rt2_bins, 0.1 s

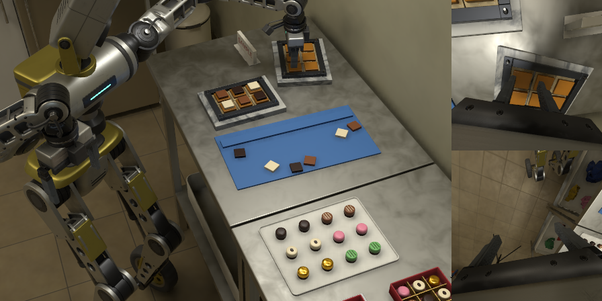R 329 -289 315, 0 0 -100, 0 100 0, 110. L 302 622 59, -4 6 -100, -62 78 7, 44. Base. Camera 1203 -875 1329, -45 57 -69, 81 59 -4

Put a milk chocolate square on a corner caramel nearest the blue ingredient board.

0 128 128 128 128 128 128 0 128 126 125 128 128 128 152 128 128 128
